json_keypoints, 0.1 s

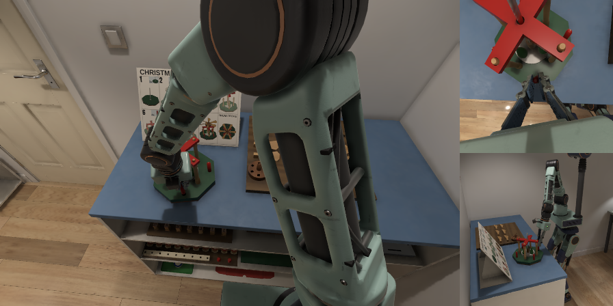R 377 335 88, 29 8 -95, 26 -97 0, 13. Base. Head 5 48. Camera -2 142 680, 67 6 -74, 9 -100 0
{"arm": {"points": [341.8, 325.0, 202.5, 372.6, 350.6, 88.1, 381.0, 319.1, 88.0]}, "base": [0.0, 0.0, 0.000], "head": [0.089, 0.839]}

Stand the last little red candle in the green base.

{"arm": {"points": [344.0, 323.2, 197.7, 375.3, 343.6, 83.2, 380.4, 324.3, 82.9]}, "base": [-0.1, 0.1, 0.000], "head": [0.089, 0.837]}
